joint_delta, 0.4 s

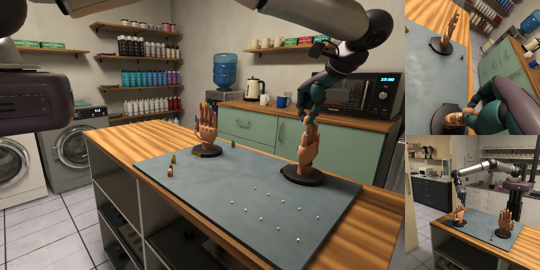R joints 22 78 -21 30 -122 -84 72, 694 -199 208, 0 0 -100, 38 93 0, 3, tips 16 35 124, 16 59 125, 7 45 63, -10 43 56, -22 42 51. Torso joints 879. Base. Camera 92 -463 333, 61 74 -29, 77 -64 0

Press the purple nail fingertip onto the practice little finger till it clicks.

R507525505491512510497498t502518494i502483493m500499501r500500500l500500500
